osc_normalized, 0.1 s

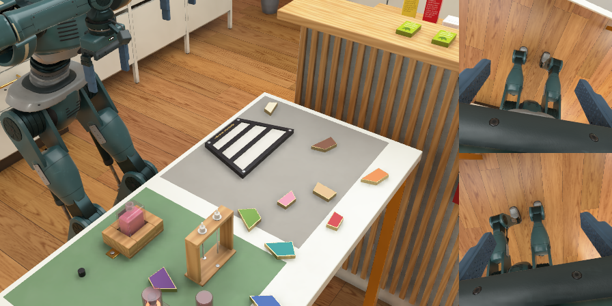R 375 -183 239, 0 0 -100, 0 -100 0, 110. L 409 79 328, 0 0 -100, 0 -100 0, 110. Base. Camera 1217 -1051 911, -40 68 -61, 87 50 0

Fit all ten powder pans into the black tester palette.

[0.000, 0.001, 0.000, 0.001, 0.000, 0.001, -1.00, 0.000, 0.000, 0.000, 0.000, 0.000, 0.000, -0.27, 0.000, 0.000, 0.000]
